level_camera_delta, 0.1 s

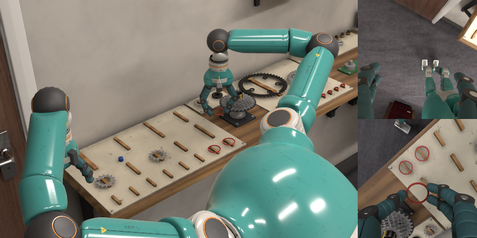R 78 957 1562, -2 100 -2, -100 -2 -3, 34, tips 0 -27 145, 12 24 147, -12 23 146. L -280 808 980, 0 100 0, 50 0 87, 126, tips 0 75 145, 12 -74 147, -12 -74 147. Base. Camera 1913, -3 53 85, 100 5 0

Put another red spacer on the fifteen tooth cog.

R525481545500499500486t500507497i500495498m500494498 L500500500 B500500500
